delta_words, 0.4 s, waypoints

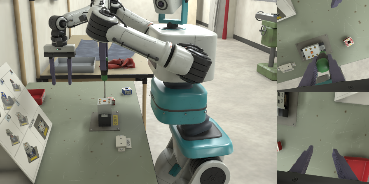R -336 408 1388, 0 100 0, -100 0 -8, 58. L -139 316 1310, 1 100 -1, 8 1 100, 29. Base. Camera 538, 0 31 95, 100 -1 0

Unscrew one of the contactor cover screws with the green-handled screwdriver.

R right 1 up 1 near 1 tipnear 1 L down 6 cw 2 close 11 B500500500
